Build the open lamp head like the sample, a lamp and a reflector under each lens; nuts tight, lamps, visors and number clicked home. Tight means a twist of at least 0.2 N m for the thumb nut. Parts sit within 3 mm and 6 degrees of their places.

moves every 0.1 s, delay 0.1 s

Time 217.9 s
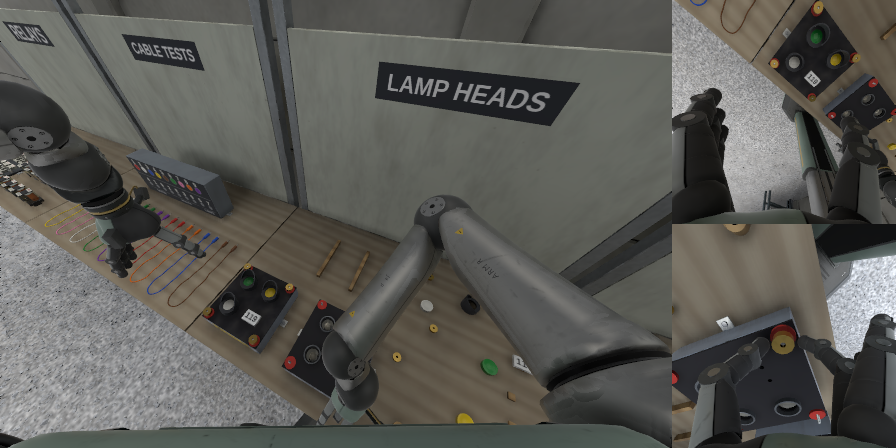C547 R510685267500600500448500415031t500474645i523595636m500523646r477593636e548576318 L406608321500600500598500519126t500576645i523426647m500426647r477426647e367524260

R501499499500448501500e496493500
R501499500500447501500r500504496e502498500
R501500499500446500500i500504496
R501500499500446500500i500504496r500501498e501502499
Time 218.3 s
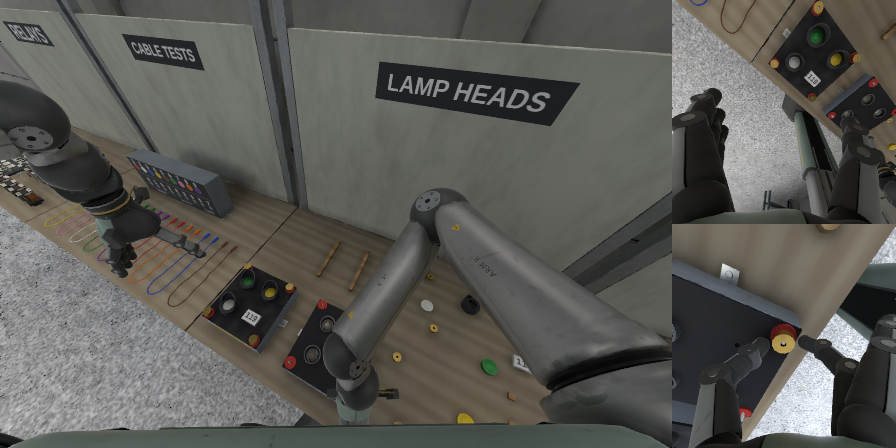C547 R510685267499600500524500403031t500474645i523599633m500524646r477601631e546574318 L406607321500600500598500519126t500576645i523426647m500426647r477426647e367524260

R501500499500447500500r500504496
R501499499500447500500r500504496e500499500
R501499499500447500500e503502500
R501500499500447501500
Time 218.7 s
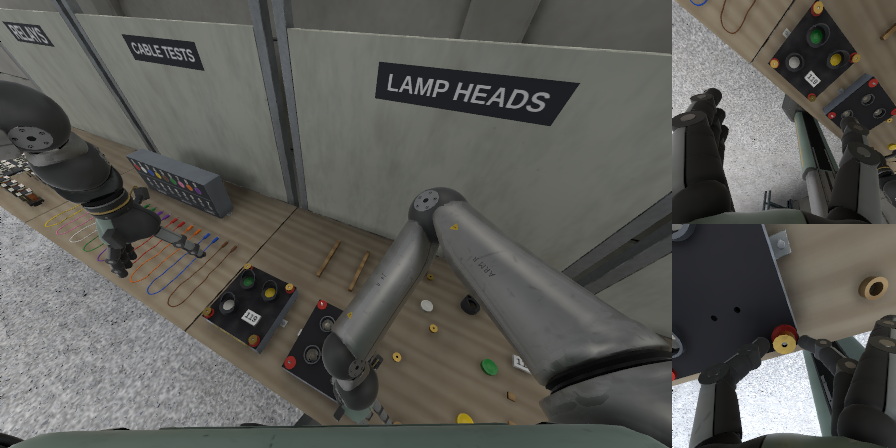C547 R510685267500600500586500449031t500474645i523598633m500524646r477599633e547575318 L406608321500600500598500519126t500576645i523426647m500426647r477426647e367524260

R501500499500447501500e501499500
R501499499500447500500e502502500
R501499499500447500500r500504496
R501500499500447501500e503500500
